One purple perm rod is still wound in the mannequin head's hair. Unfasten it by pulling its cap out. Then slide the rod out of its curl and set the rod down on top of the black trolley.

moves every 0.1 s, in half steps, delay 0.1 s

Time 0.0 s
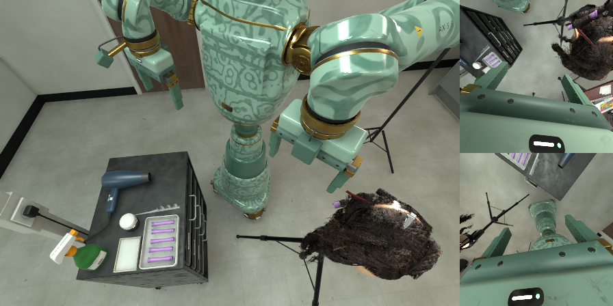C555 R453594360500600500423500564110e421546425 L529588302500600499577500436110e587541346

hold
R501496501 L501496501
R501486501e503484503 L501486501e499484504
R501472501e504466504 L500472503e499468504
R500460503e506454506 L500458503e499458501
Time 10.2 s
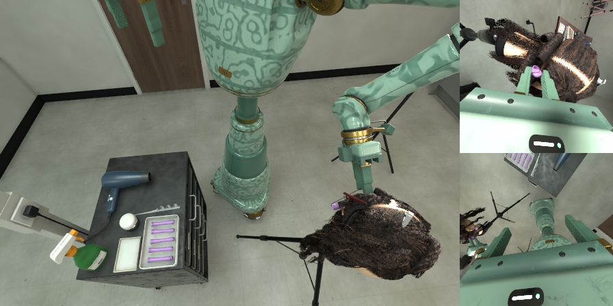C555 R453554360500600500423500564110e424504427 L581631309520566428491428431022e607533343

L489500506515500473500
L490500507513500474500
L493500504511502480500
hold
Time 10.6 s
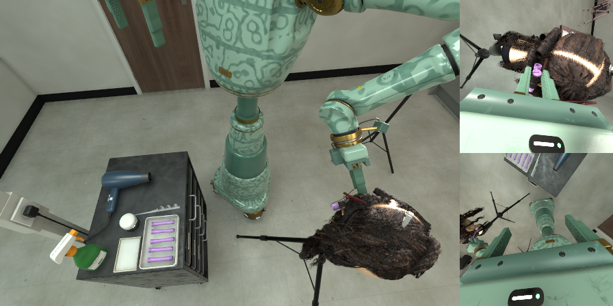C555 R453554360500600500423500564110e424504427 L579631310534568435477439424018e609540343

L500500500500500497500
hold
hold
hold
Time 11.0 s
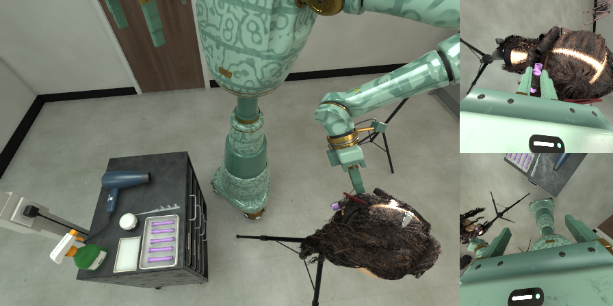C555 R453554360500600500423500564110e424504427 L579631310537568437474442423018e610543344

hold
hold
hold
hold
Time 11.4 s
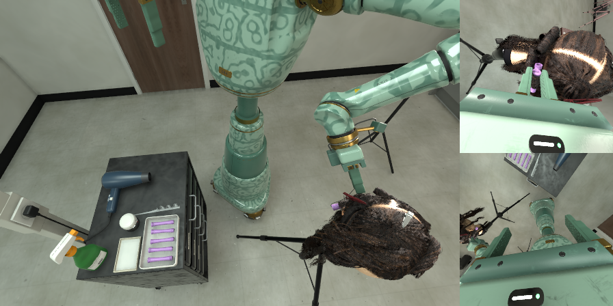C555 R453554360500600500423500564110e424504427 L579631310537568437474442423018e610543344

hold
hold
hold
hold
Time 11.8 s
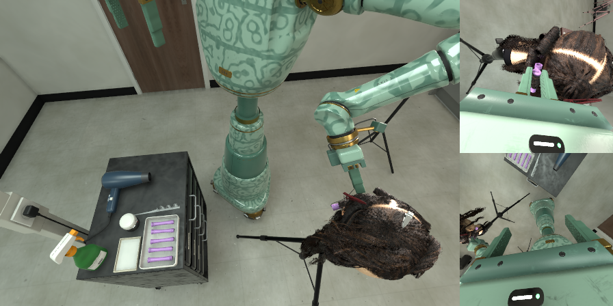C555 R453554360500600500423500564110e424504427 L579631310537568437474442423018e610543344

hold
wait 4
L480510503496500499500
L459520505493500496500
L452526507489500495500
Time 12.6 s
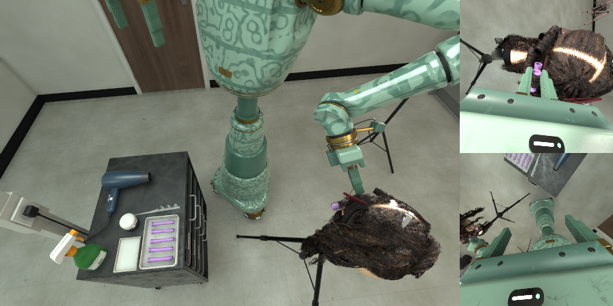C555 R453554360500600500423500564110e424504427 L577632310537567436474441423018e611548345

L451526508489500495500
L451524508490500496500
L458520507493502496514
L475512504494502497500
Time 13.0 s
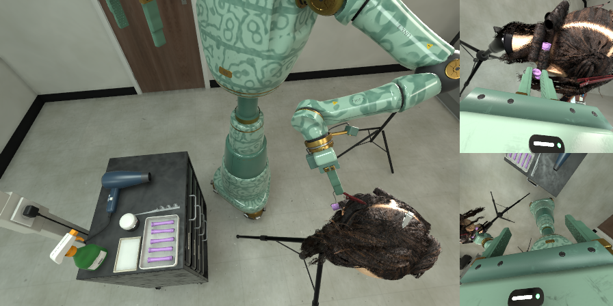C555 R453554360500600500423500564110e424504427 L567638312540561432472437427018e613580357

hold
hold
hold
hold
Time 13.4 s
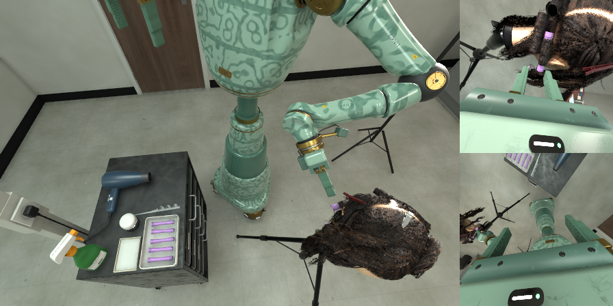C555 R453554360500600500423500564110e424504427 L564639312540559430471436429032e611586359

hold
hold
hold
hold
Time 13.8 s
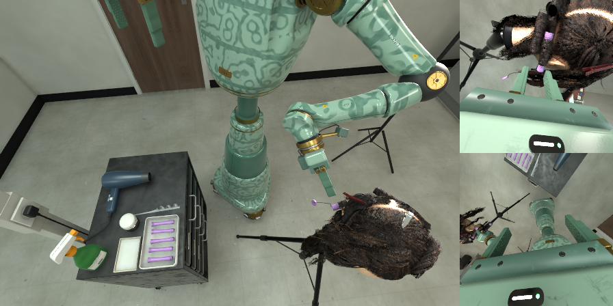C555 R453554360500600500423500564110e424504427 L564639312540559430471436429032e611585359

hold
hold
L501508484500498500500
L503518467501494499500
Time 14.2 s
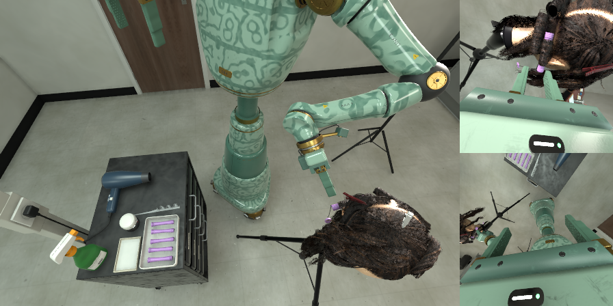C555 R453554360500600500423500564110e424504427 L564639312540559430471436429032e611585359

L506522462501494499500
L505522463501494499500
L503518470500496500500
L502512480
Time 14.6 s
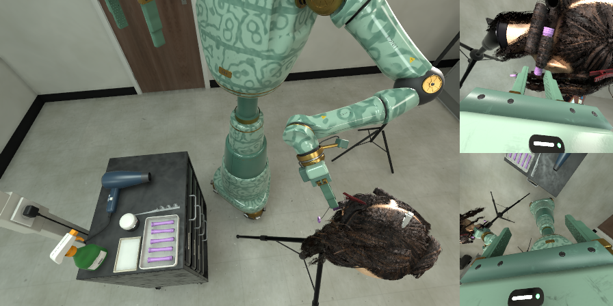C555 R453554360500600500423500564110e424504427 L565643306543559432473437428032e608588357

L501504490500498500500
hold
hold
L500500503500500500490
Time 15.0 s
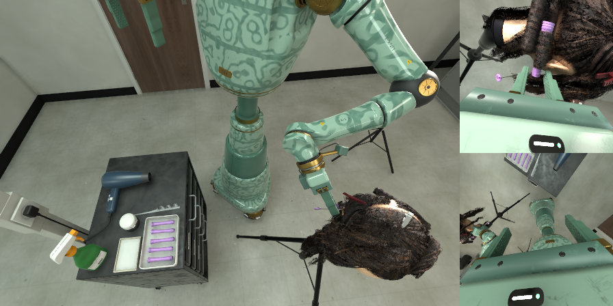C555 R453554360500600500423500564110e424504427 L565645302545559433475437427032e607589357

hold
hold
hold
L500498500500500500491
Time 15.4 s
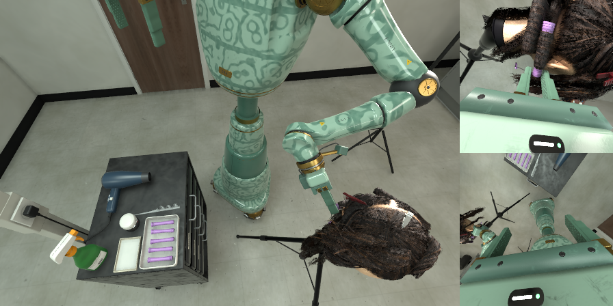C555 R453554360500600500423500564110e424504427 L565645302545559433474437427022e607589357

hold
L500498500499500501500
L499500501496498504500
L499500501494494506496
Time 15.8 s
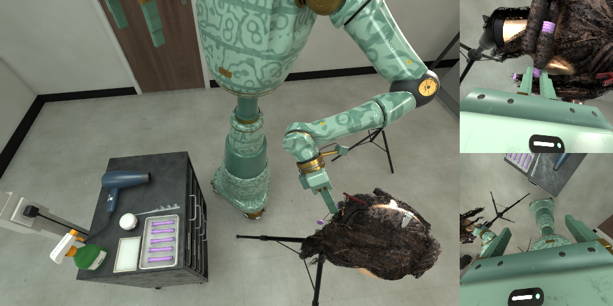C555 R453554360500600500423500564110e424504427 L565645302545559433475437427016e607589357

L499500501499496504500
L499500501501500501500
L499500501503504497500
L499500501504506493500
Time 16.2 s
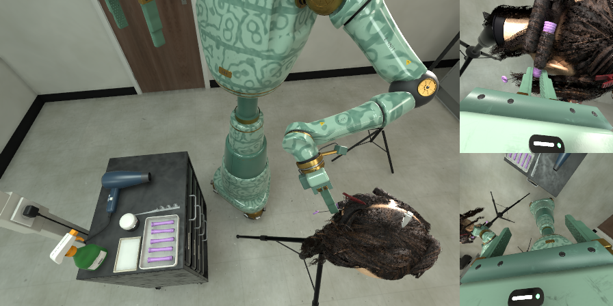C555 R453554360500600500423500564110e424504427 L565645302544559433478435427016e607589357

L499500501505506491500
L497500500504506493500
L497500500501502499500
L496500499497498506500
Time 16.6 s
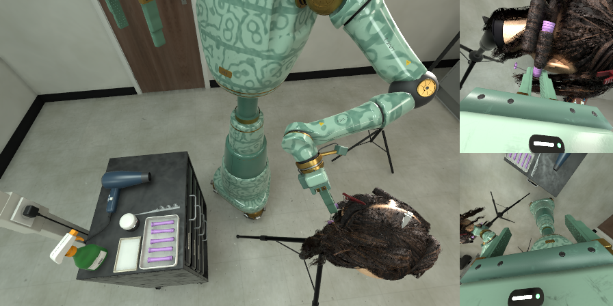C555 R453554360500600500423500564110e424504427 L565645302545559433472438427016e606589357

L493502499496496504500
L492504500
hold
hold
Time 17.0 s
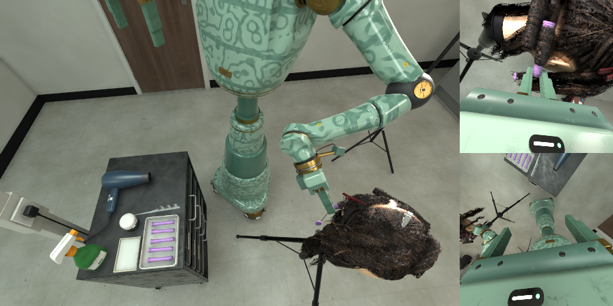C555 R453554360500600500423500564110e424504427 L563646302545559433474437427016e605591357

hold
hold
hold
hold
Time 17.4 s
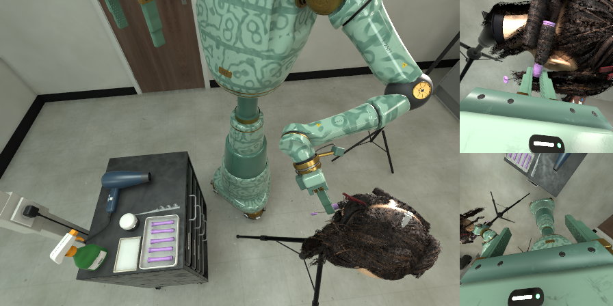C555 R453554360500600500423500564110e424504427 L563646302545559433474437427016e605591357

hold
hold
hold
hold
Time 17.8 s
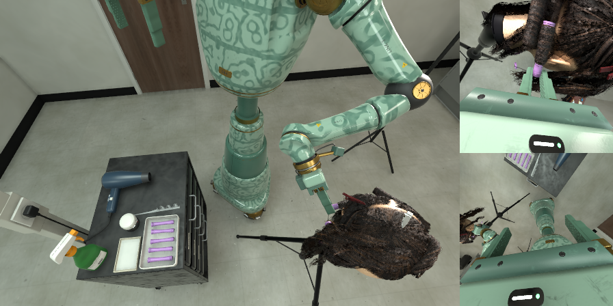C555 R453554360500600500423500564110e424504427 L563646302545559433474437427016e605591357

hold
hold
hold
L501498501
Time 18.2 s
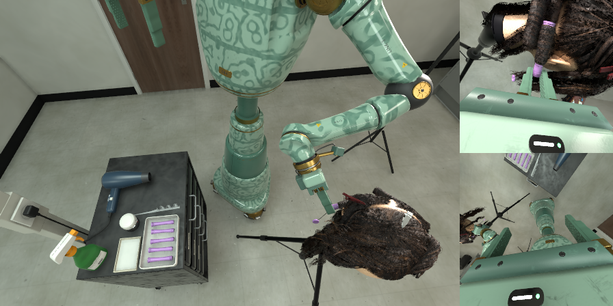C555 R453554360500600500423500564110e424504427 L563646302545559433474437427016e605591357

hold
hold
hold
hold
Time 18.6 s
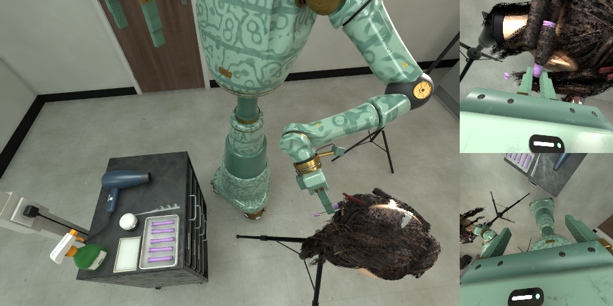C555 R453554360500600500423500564110e424504427 L563646302545559433474437427016e605591357

hold
hold
hold
hold
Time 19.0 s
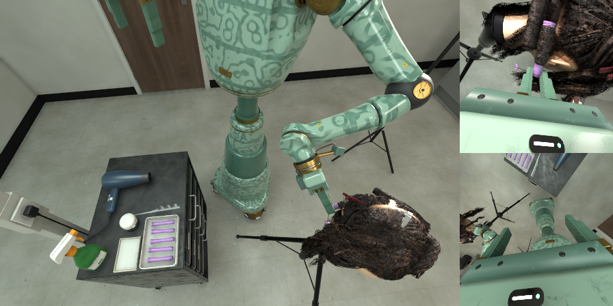C555 R453554360500600500423500564110e424504427 L563646302545559433474436427016e605591357

hold
hold
hold
hold
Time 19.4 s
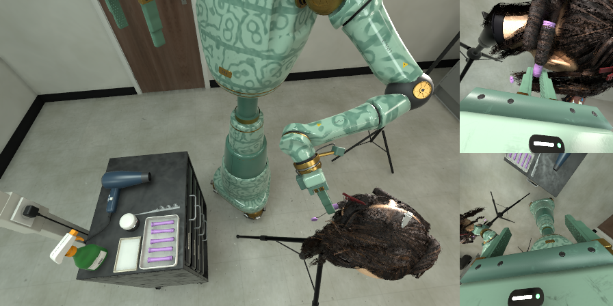C555 R453554360500600500423500564110e424504427 L563646302545559433474436427016e605591357

hold
hold
hold
hold
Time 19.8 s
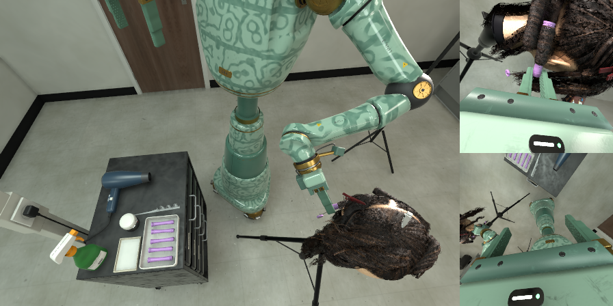C555 R453554360500600500423500564110e424504427 L563646302545559433474436427016e605591357

hold
hold
hold
hold
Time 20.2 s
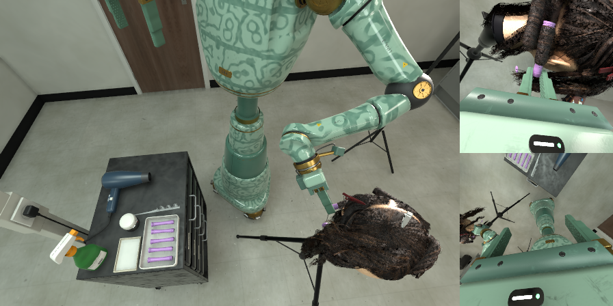C555 R453554360500600500423500564110e424504427 L563646302545559433474436427016e605591357

hold
hold
hold
hold
